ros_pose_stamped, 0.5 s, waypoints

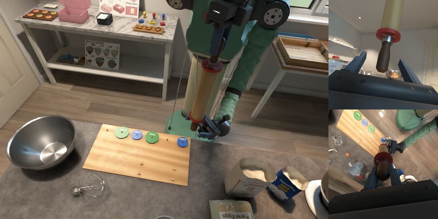R 700 63 561, -1 -1 -100, -92 39 1, 28. L 698 61 202, 62 -57 54, -67 -74 1, 85. Camera 1187 84 824, -63 -20 -75, -37 93 5
right_pose: {position: {x: 0.7000, y: 0.0628, z: 0.5611}, orientation: {x: 0.552, y: -0.834, z: 0.001, w: 0.006}}
right_gripper: {position: 0.0277}
left_pose: {position: {x: 0.6978, y: 0.0612, z: 0.2021}, orientation: {x: 0.449, y: -0.172, z: 0.817, w: 0.318}}
left_gripper: {position: 0.0850}

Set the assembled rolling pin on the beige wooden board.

right_pose: {position: {x: 0.6991, y: 0.0618, z: 0.5378}, orientation: {x: 0.552, y: -0.834, z: 0.001, w: 0.006}}
right_gripper: {position: 0.0004}
left_pose: {position: {x: 0.6996, y: 0.0608, z: 0.2409}, orientation: {x: 0.450, y: -0.171, z: 0.820, w: 0.309}}
